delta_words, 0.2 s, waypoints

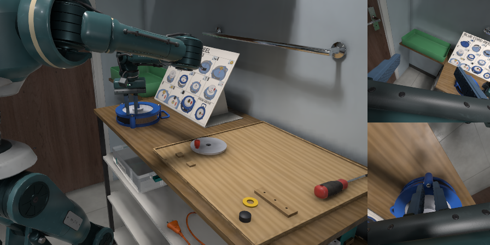R -193 392 1083, 0 100 2, -99 1 -15, 18. L -593 41 1247, 58 38 72, 78 1 -63, 110. Base. Camera 459, 0 38 93, 100 0 0

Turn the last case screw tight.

R down 7 near 1 tipaway 0 close 18 L right 0 B500500500
